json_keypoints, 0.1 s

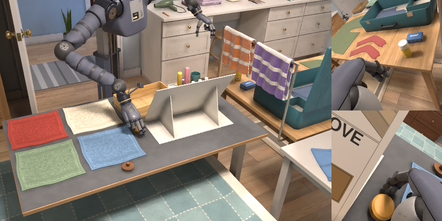R 453 -497 21, 8 16 -98, 86 -51 -1, 68, tips 15 6 124, 24 88 126, 6 88 126, -10 41 66, -22 39 59. L 399 351 223, 8 -16 -98, -98 -18 -5, 78, tips 15 0 124, 24 -93 126, 6 -93 125, -10 -40 66, -21 -39 59. Base. Camera 1239 -1654 1004, -41 74 -53, 87 50 3
{"right": {"points": [443.7, -515.4, 139.6, 415.2, -474.2, 22.1, 490.5, -519.1, 20.8], "thumb": [14.7, 5.6, 124.4], "index": [24.0, 88.2, 125.5], "middle": [6.1, 88.4, 125.5], "ring": [-9.7, 40.6, 66.4], "little": [-21.6, 39.4, 59.2]}, "left": {"points": [389.2, 370.3, 340.7, 351.2, 342.4, 220.0, 447.2, 359.8, 225.3], "thumb": [14.9, -0.4, 124.3], "index": [24.1, -93.0, 125.6], "middle": [6.3, -93.2, 125.3], "ring": [-9.8, -40.0, 66.0], "little": [-21.1, -38.6, 59.5]}, "base": [0.0, 0.0, 0.000]}

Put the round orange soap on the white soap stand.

{"right": {"points": [443.6, -515.4, 140.0, 418.3, -476.3, 22.3, 487.3, -517.4, 21.2], "thumb": [14.7, 10.1, 124.4], "index": [24.0, 84.3, 125.5], "middle": [6.1, 83.9, 125.5], "ring": [-9.8, 40.6, 66.5], "little": [-21.5, 39.4, 59.2]}, "left": {"points": [389.1, 370.3, 340.7, 351.1, 342.4, 220.0, 447.2, 359.7, 225.4], "thumb": [15.0, -0.5, 124.3], "index": [24.1, -93.1, 125.6], "middle": [6.2, -93.4, 125.3], "ring": [-9.8, -39.9, 66.0], "little": [-20.8, -38.6, 59.5]}}
